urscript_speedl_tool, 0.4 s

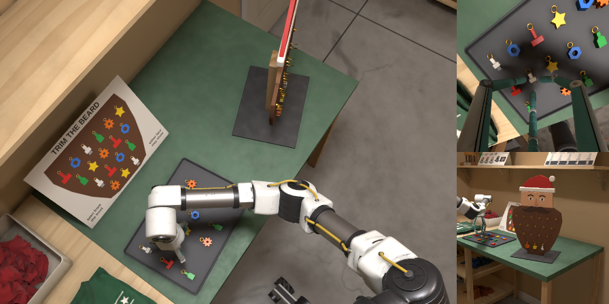R -210 1371 241, -1 100 -1, 100 1 -3, 34, tips 0 -23 200, 20 12 200, -20 12 200. Base. Camera 1415, -3 93 38, 100 3 0

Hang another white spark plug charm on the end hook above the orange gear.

speedl(in_tool([0.003, -0.001, 0.043, -0.01, 0.01, 0.00]), a=5)
rq_move(206)
set_thumb([0.000, 0.000, 0.000])
set_index([0.000, 0.000, 0.000])
set_middle([0.000, 0.000, 0.000])
set_base([0.000, 0.000, 0.000])
